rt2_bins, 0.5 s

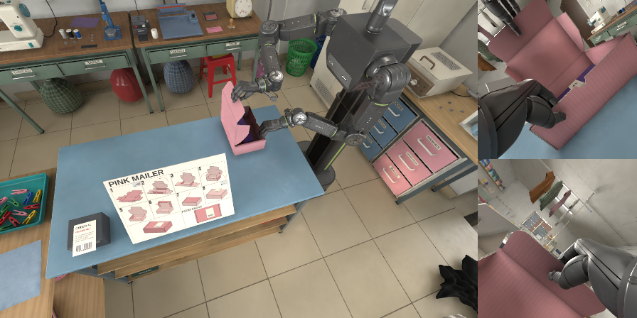R 624 10 1086, 74 5 -67, 67 6 74, 0, tips 13 31 104, 18 41 105, 6 41 103, -10 40 103, -23 42 92. L 487 62 879, 43 -6 -90, -89 13 -43, 0, tips 13 -34 104, 17 -45 105, 3 -43 105, -10 -41 103, -24 -43 92. Base. Camera 870 713 1777, -21 -50 -84, -95 30 6

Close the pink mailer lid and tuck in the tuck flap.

0 122 128 107 131 95 128 255 128 128 128 128 127 127 128 128 128 127 129 128 128 128 128 128 128 128 128 128 128 255 128 128 128 128 128 128 128 128 128 128 128 128 128 128 128 128 128 128
